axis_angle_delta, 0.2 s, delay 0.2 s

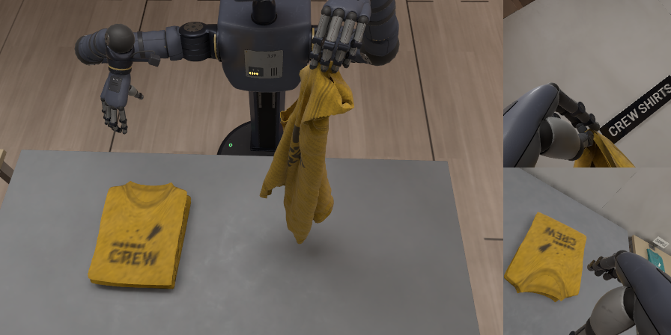R 380 -370 1183, -8 2 -100, 95 -29 -9, 96, tips 15 -12 123, 21 106 124, 4 106 125, -13 107 122, -28 104 102. L 578 121 1621, 72 -26 -64, -61 22 -77, 0, tips 12 -43 123, 23 -52 126, 4 -55 124, -12 -49 122, -28 -50 109. Base. Camera 1087 54 2179, -48 -6 -88, -5 100 -4

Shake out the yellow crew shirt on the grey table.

right position: 0.0 0.0 0.0; ring: 0.0 0.0 0.0
left position: 0.0 0.0 0.0; thumb: 0.7 -2.7 -1.3; index: -0.4 1.8 -0.8; middle: 0.0 0.7 -0.3; ring: 0.0 -0.1 0.0; little: 0.0 0.0 0.0
